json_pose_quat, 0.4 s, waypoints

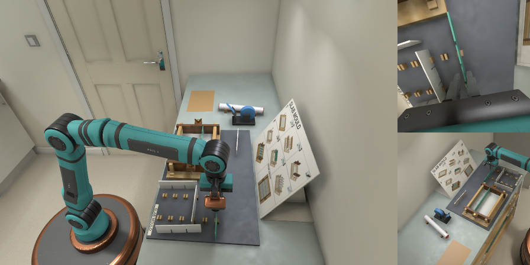R 711 -324 75, 0 0 -100, 96 -29 0, 15. Camera 593 -861 845, 10 77 -63, 98 -19 -7
{"arm": {"position": [0.711, -0.324, 0.075], "rotation": [0.002, -0.803, -0.596, 0.001], "gripper": 0.015}}

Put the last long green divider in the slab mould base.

{"arm": {"position": [0.711, -0.324, 0.051], "rotation": [0.002, -0.803, -0.596, 0.000]}}
